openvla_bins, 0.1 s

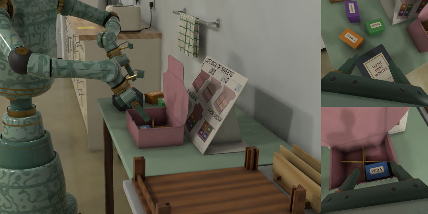R -63 26 1668, 57 73 38, 25 29 -92, 88. L -143 -121 2078, 48 87 5, -36 25 -90, 87. Base. Camera 1412, 1 -95 -30

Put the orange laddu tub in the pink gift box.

129 127 128 128 128 128 205 142 127 140 127 141 130 252 128 128 128
